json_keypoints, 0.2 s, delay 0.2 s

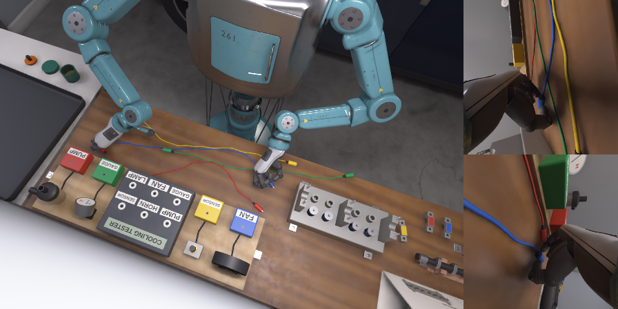R 430 -393 3, -21 -64 -74, 95 -32 1, 13, tips 17 27 106, 17 66 107, 6 44 74. L 384 216 2, 42 52 -75, -78 63 0, 12, tips 17 -28 106, 17 -66 108, 6 -43 74. Base. Camera 716 159 927, -38 -11 -92, -35 94 4
{"right": {"points": [455.4, -316.5, 91.4, 414.3, -387.6, 2.4, 445.6, -398.4, 2.7], "thumb": [17.5, 26.9, 105.8], "index": [17.5, 66.3, 107.5], "middle": [6.1, 43.8, 74.1]}, "left": {"points": [333.7, 153.3, 91.7, 371.3, 225.8, 2.3, 396.4, 205.7, 2.3], "thumb": [17.1, -27.7, 106.3], "index": [17.5, -66.4, 107.6], "middle": [6.1, -43.3, 74.3]}, "base": [0.0, 0.0, 0.000]}

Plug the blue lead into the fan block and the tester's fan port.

{"right": {"points": [455.3, -316.5, 91.5, 417.1, -388.7, 2.5, 442.6, -397.4, 2.7], "thumb": [17.5, 30.9, 105.8], "index": [17.5, 61.3, 107.5], "middle": [6.0, 43.8, 74.8]}, "left": {"points": [333.7, 153.2, 92.2, 374.0, 223.4, 2.7, 393.6, 207.8, 2.7], "thumb": [17.1, -32.7, 106.3], "index": [17.4, -61.4, 107.6], "middle": [6.1, -43.8, 74.3]}, "base": [-0.1, -0.1, 0.000]}
